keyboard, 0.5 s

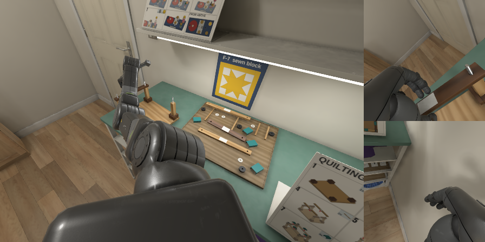R 355 416 -397, -26 97 -1, 97 26 2, 96, tips 15 -12 123, 21 106 124, 4 106 125, -13 107 122, -28 104 102. L -300 481 762, 0 100 0, 71 1 -71, 34, tips 15 -22 125, 24 -71 125, 6 -71 126, -10 -41 60, -22 -40 54. Base. Head 79 44. Camera 620, 0 69 72, 100 0 0

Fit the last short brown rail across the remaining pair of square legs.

L> d28 r30 s1 e3 x1 thumb 0 -1 0 ring 0 -1 1 little -1 0 1
